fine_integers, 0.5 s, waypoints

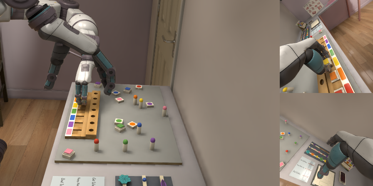R 616 -559 389, 0 0 -100, 100 0 0, 119, tips 21 -14 152, 30 130 154, 6 130 155. L 576 -11 62, 1 0 -100, 0 100 0, 28, tips 21 -34 153, 34 -82 154, 9 -82 155. Base. Camera 691 -1272 722, 10 89 -44, 99 -7 8
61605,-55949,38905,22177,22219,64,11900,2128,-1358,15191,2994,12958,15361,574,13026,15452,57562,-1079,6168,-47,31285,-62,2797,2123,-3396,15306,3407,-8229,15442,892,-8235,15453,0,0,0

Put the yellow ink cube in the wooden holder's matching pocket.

61587,-55971,38888,22218,22211,-1,11900,2125,-1353,15192,2996,12954,15362,572,13023,15453,57057,-808,5426,-26,31362,-32,1357,2229,-4550,15016,3291,-7673,15328,825,-7704,15292,5,-7,1
